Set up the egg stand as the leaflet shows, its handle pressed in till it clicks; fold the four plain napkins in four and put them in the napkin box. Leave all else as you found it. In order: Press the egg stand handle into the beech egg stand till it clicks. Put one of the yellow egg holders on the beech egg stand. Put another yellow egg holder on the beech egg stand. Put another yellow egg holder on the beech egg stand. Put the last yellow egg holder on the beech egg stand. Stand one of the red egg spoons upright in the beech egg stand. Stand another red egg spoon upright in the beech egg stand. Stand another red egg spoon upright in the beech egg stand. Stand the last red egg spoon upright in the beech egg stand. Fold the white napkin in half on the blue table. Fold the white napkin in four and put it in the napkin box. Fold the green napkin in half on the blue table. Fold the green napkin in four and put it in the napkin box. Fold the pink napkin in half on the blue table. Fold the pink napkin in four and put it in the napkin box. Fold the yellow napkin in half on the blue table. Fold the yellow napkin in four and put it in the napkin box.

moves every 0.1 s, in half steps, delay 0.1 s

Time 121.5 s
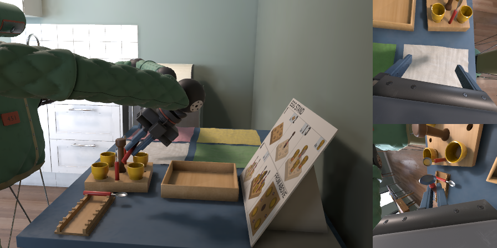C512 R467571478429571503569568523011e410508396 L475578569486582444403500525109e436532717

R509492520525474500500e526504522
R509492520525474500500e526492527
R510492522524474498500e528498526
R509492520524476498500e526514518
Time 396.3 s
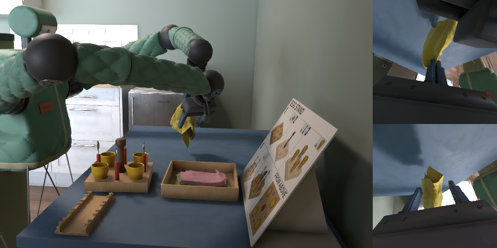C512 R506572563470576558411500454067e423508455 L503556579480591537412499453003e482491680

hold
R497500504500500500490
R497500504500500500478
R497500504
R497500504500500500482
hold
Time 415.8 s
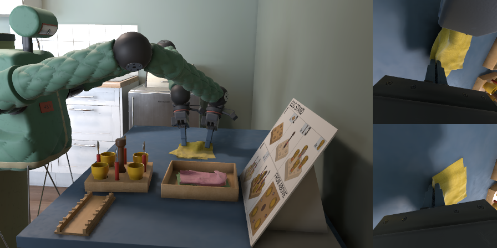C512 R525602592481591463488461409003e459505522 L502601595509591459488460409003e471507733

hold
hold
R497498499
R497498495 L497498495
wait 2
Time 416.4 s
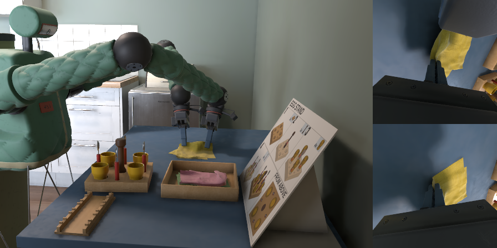C512 R525602592481591464488461409003e459505521 L502601595509591459488460409003e471507733

hold
hold
R497496499502498499500 L497496495502498499500
R498496496504494500500 L497496490504494500500
R496496493508492498500 L497498486507490501500
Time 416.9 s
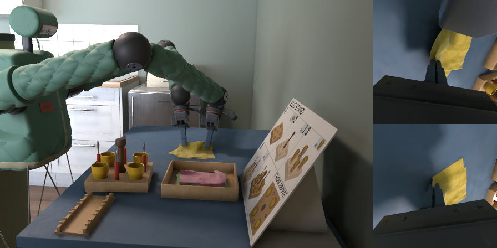C512 R525602592481591464489462408003e459505520 L502601594510591460489461409003e471506731

R496496493511490499500 L498498483509488500500
R496494493511488499500 L498496483511488499500
R497496495512486500500 L495496482512488498500
R496494493512486500500 L496496484512488498500
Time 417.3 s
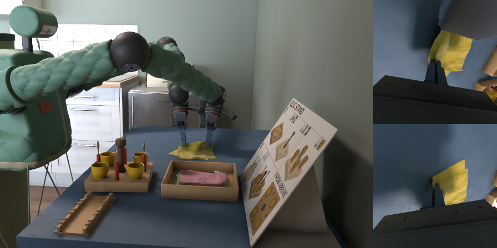C512 R525602591485594469497469405003e457505514 L502601591513593467497467406003e474501723

R496496493511488499500 L496496484511488499500e514482451
R497496495511490499500 L497496486509490500500e513486457
R497496495506494499500 L499496489507492501500e510494469
R498496496504496500500 L499496494e510504481
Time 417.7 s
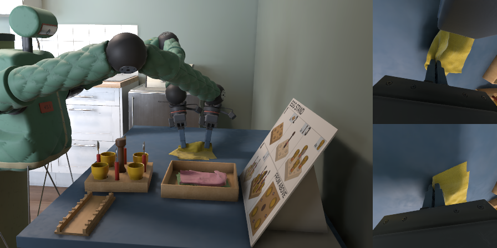C512 R524601589487596476505476403003e456506509 L501601588516596475504474403003e475496715

hold
L497498499500498500500
hold
hold
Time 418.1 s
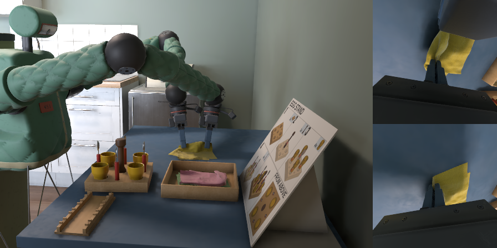C512 R524601589487596477506477403003e456506509 L502601588516596477506475403003e476496715

R497494499500500500517 L496494497500500500517
R497492499 L497492499
hold
hold
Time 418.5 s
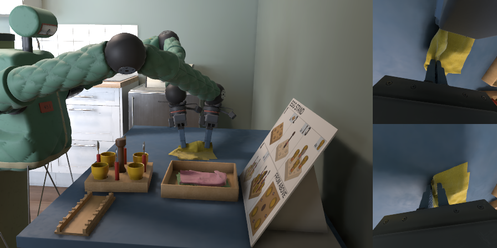C512 R524601589487596477506477403020e456506509 L502600588516596477506475403003e475496715

hold
hold
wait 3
R499494503 L496494502
R498488505499500498503 L498488505500500500503
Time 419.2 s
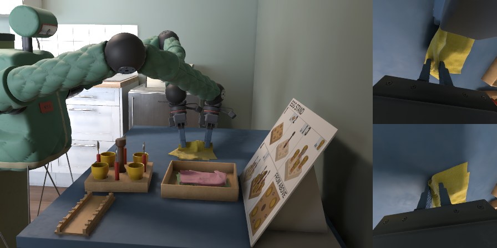C512 R524601589487596477506477403020e456506509 L502600588516596477506475403020e475496715

R498476505 L498476505
R498466505500500500506 L496466505
R498456501 L492456502e492488502
R498454496502500499504e497488506 L490454499502500499500
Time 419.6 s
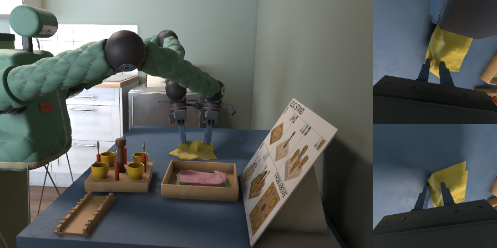C512 R525596591488596476506477403029e455503510 L501595589516596476506475403023e473493718

R498462492 L485464494502502499500
R496478489503502501504 L482482492504502500500
R497492479507504501500 L478492489507504501500
R499496469512506500504 L474496487513508502500
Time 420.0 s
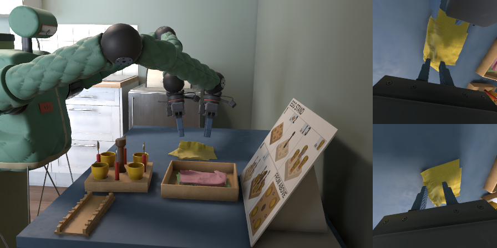C512 R524590589487597478505479402037e453500506 L498589588516596478505477403023e472490715

R498496458515510499500 L466496484517510502500
R497494454520512498500 L462496480520512503500
R496494452521512500500 L462496480520512503500
R498498455519510501503 L465498483520510503500
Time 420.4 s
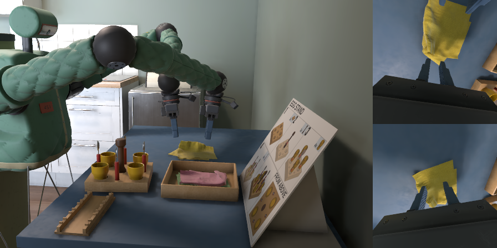C512 R525589580487599491498491400041e448503492 L492589585513599489498490401023e474485705

R499498469513508499500 L474498489515508503500e510490451
R498496480509504500500 L483498493510506501500
R497496490504502500500
R498498496
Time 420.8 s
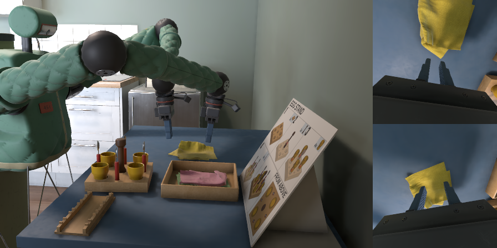C512 R525589574487599501493500400044e445506485 L487589583511599499492500400023e474482698

L498496501
hold
hold
R496496493
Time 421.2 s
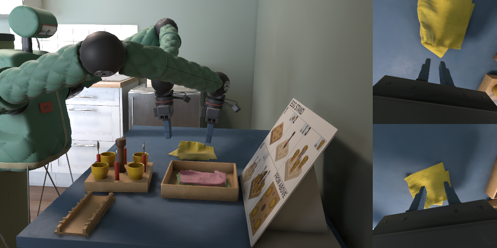C512 R525589574487599501493500400044e445506485 L487589583511599499492500400023e474482698

R493494483
R490490465501500497500
R486488449500500496497
R483486436
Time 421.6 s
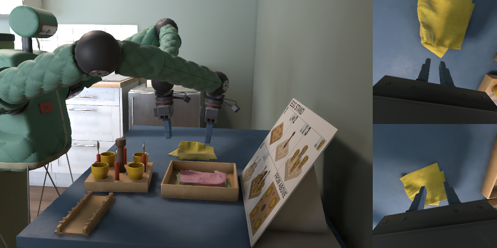C512 R523588567488599501493500400044e441505479 L487589583511599499492499400023e474482698

R481486428498502496500e469498456
R481484424500502496500e464498451
R480484426500500496500e465504453
R478488427e466508455
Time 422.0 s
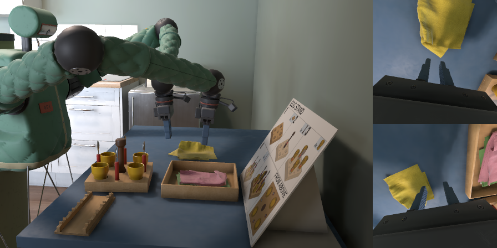C512 R519586551491600501492500400041e432503467 L487589583511599499492500400023e474482698

R477490426498502496500
R476492427500502496500
R473496430500500496497
R470500432500500496497
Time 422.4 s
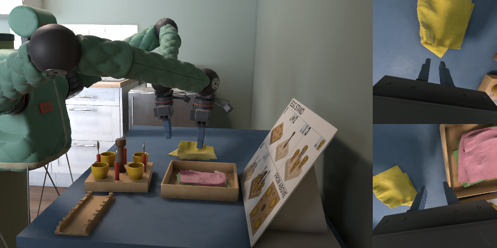C512 R514585536494600501491501400040e422504456 L487589582511599499492500400023e474482698

R469502430497500495500e458510457
R467504431498500496500e457510460
R466504434500500496500e458514461
R469506439500500496500
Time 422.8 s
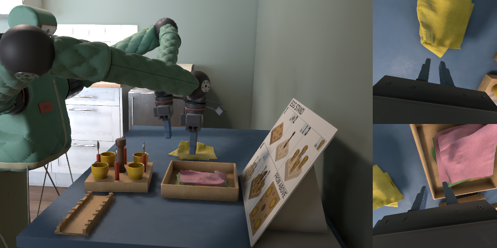C512 R507586520498600501491500400038e410505445 L487589582511599499492500400023e474482698

R475502450
R483502464499500498500
R488500479499500498500
R493498492 L499498503
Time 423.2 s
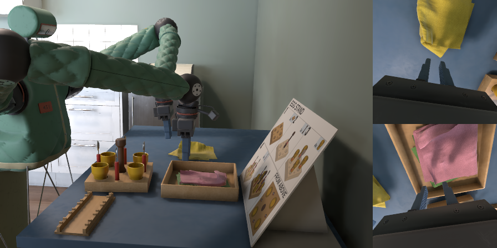C512 R504587512500600500491500400038e403507439 L487589582511599499492500400023e474482699

hold
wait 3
R499496503
R500496504
hold
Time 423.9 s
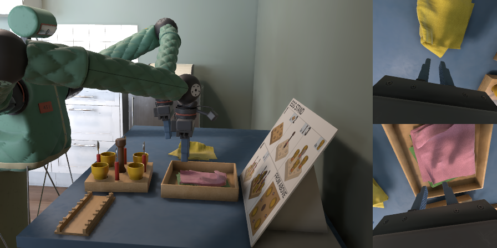C512 R503587511500600500491500400038e402507439 L487589582511599499492500400023e474482698

hold
hold
R496500502500500500497
R496504505500498500500
R494510506499496498500
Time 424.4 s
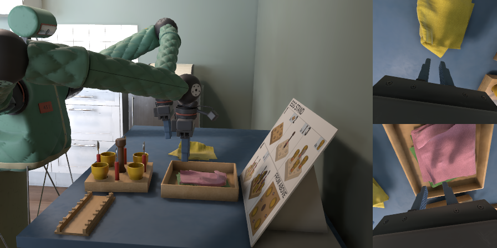C512 R503588512500600500492500400038e403507439 L487589582511599499492500400023e474482698

R492514507499494498487
R490520508500494500500
R490524508500494500497
R492528507
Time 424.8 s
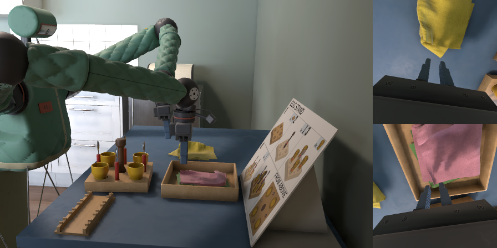C512 R502592513500600500496500400019e403510439 L487589582511599499492500400023e474482698

R494526506500496500500e518512508
R496522505
R497516504
R498514501
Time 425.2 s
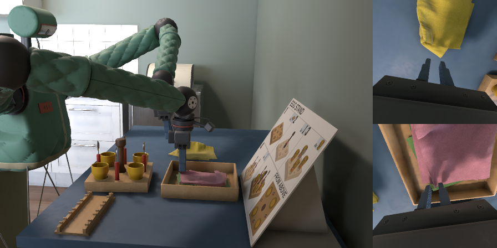C512 R501598514500600500498500400019e404511439 L487589582511599499492500400023e474482698

R498508501
hold
hold
hold
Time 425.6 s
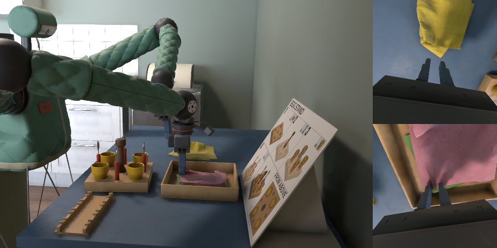C512 R501600513500600500498500400019e404512439 L487589582511599499492500400023e474482698

R499498503499500498493
hold
R498498501
hold
R498496501500500500496
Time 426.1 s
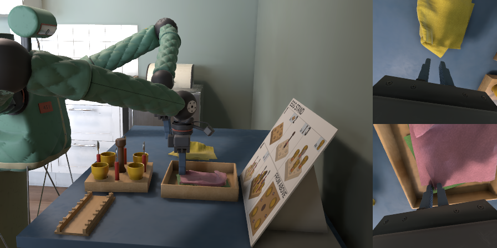C512 R501600513501600500498500400012e404512439 L487589582511599499492500400023e474482698

hold
hold
hold
R499498503500500500494
hold
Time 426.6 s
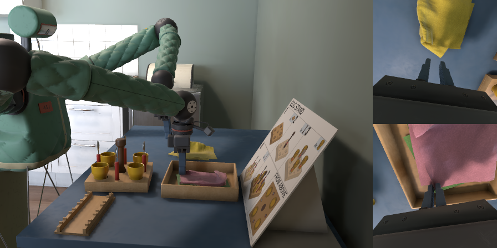C512 R501600513501600500498500400002e404512439 L487589582511599499492500400023e474482698

hold
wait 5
R497496504498500501500
R497494504496500500500
R500494504491500500500
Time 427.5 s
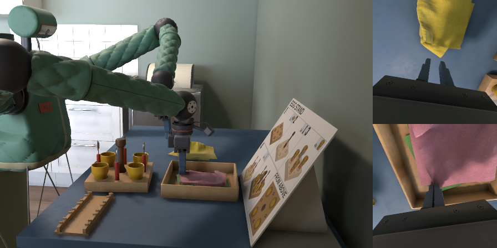C512 R501600514500600499498499400002e404511439 L487589582511599499492500400023e474482698

R500494504488500502500
R501492506485500501500
R502490508483500502500
R502490508483500502500
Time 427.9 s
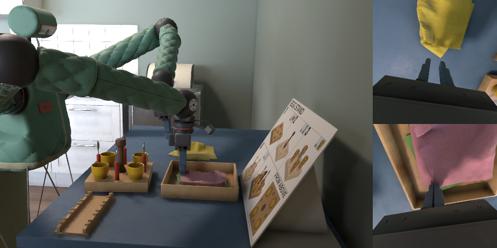C512 R502599514499600490498490401002e409508443 L487589582511599499492500400023e474482698

R502492508482500501500
R501496506482500501500
R501498506483500502500
R502498508483500502500
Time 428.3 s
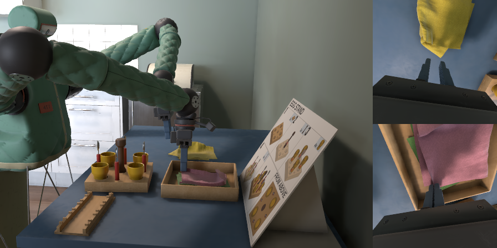C512 R502599515498597478498478403002e414504449 L487589582511599499492500400023e474482698

R503496510482500501500e538484541
R502496508482500501500
R501496506485500501500
R500498504491500500500
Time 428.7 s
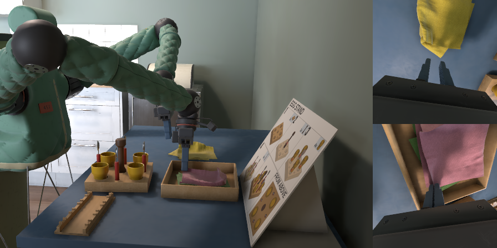C512 R503599517497594466499466406002e419500455 L487589582511599499492500400023e474482698

R499498503496500500500
R499498503
R499498503498500501500
hold
